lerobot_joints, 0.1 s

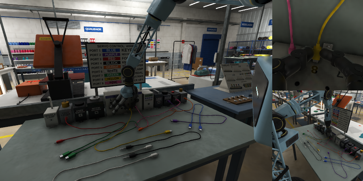R joints 28 64 19 92 -59 25 -33, 781 -215 60, 15 -14 -98, 41 91 -7, 9, tips 0 -18 175, 30 126 156, 0 13 176, -30 126 155. Torso joints 713. Camera 196 412 451, 61 -73 -30, -77 -64 -1
{"j1.pos": 28.3, "j2.pos": 64.4, "j3.pos": 19.2, "j4.pos": 91.7, "j5.pos": -58.9, "j6.pos": 25.4, "j7.pos": -33.2, "grip.pos": 6, "thumb_x.pos": 0.0, "thumb_y.pos": -18.5, "thumb_z.pos": 174.7, "index_x.pos": 30.3, "index_y.pos": 125.8, "index_z.pos": 155.8, "middle_x.pos": 0.0, "middle_y.pos": 13.4, "middle_z.pos": 176.3, "ring_x.pos": -30.3, "ring_y.pos": 126.4, "ring_z.pos": 155.4, "t1.pos": 712.8}

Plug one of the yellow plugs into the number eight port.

{"j1.pos": 28.8, "j2.pos": 64.9, "j3.pos": 19.9, "j4.pos": 90.7, "j5.pos": -59.2, "j6.pos": 25.8, "j7.pos": -35.2, "grip.pos": 0, "thumb_x.pos": 0.0, "thumb_y.pos": 6.8, "thumb_z.pos": 161.9, "index_x.pos": 30.3, "index_y.pos": 124.9, "index_z.pos": 156.5, "middle_x.pos": 0.0, "middle_y.pos": -23.6, "middle_z.pos": 155.3, "ring_x.pos": -30.3, "ring_y.pos": 126.4, "ring_z.pos": 155.6, "t1.pos": 712.7}
